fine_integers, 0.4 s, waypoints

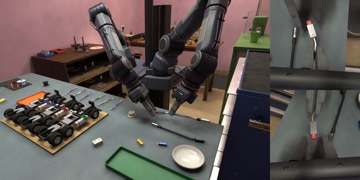R 416 297 37, -8 63 -77, 89 40 23, 32. L 389 370 46, 19 -38 -91, -98 -3 -19, 5. Camera 953 610 426, -73 -54 -42, -59 81 -4
41629,29746,3721,-13414,-22498,-7360,3187,38890,37044,4617,20666,-20925,6225,549

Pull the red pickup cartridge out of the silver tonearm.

41631,29713,3728,-13417,-22494,-7370,0,38894,37035,4629,20666,-20930,6223,0
